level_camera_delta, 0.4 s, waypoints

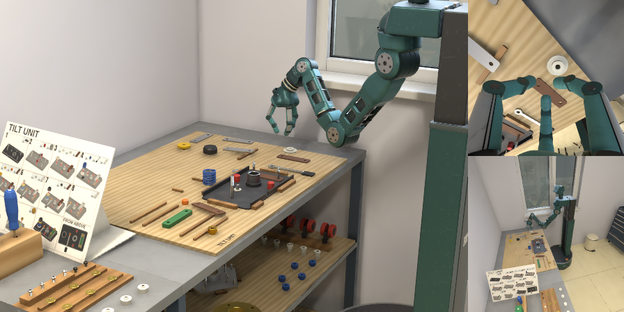R 180 752 2465, 0 100 0, 96 0 -28, 30, tips 0 -27 151, 19 11 151, -19 11 151. Base. Camera 1629, 0 33 95, 100 0 0

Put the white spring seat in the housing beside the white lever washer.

R528519520501508500509t500498501i505503502m495503502 B500500500
